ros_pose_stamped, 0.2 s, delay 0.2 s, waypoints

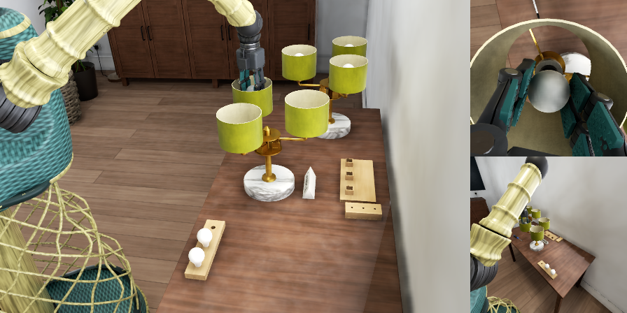R 791 -138 320, 0 0 -100, 46 -89 0, 42. Base. Camera 144 -1369 937, 35 77 -53, 89 -46 -7
pose: {position: {x: 0.7907, y: -0.1380, z: 0.3202}, orientation: {x: -0.972, y: -0.235, z: -0.002, w: 0.002}}
gripper: {position: 0.0419}
base: {forward: 0.0000, left: 0.0000, turn_left: 0.000}

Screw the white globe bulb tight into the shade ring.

pose: {position: {x: 0.7910, y: -0.1362, z: 0.3195}, orientation: {x: -0.973, y: 0.231, z: 0.001, w: 0.001}}
gripper: {position: 0.0400}
base: {forward: -0.0001, left: 0.0000, turn_left: 0.000}
